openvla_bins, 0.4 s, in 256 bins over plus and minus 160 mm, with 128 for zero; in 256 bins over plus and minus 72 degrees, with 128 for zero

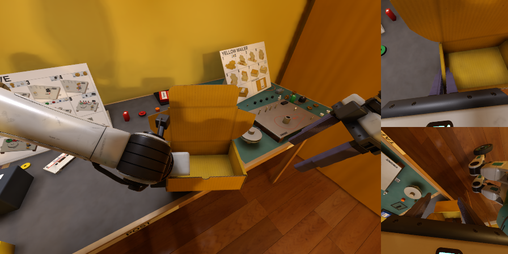R 294 70 394, -43 58 69, -33 61 -72, 86. L -69 131 451, -2 34 94, 100 -3 3, 9. Base. Camera 456, 0 -76 -65

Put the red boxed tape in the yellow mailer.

128 128 128 128 128 128 172 128 128 128 128 128 128 15 129 128 129
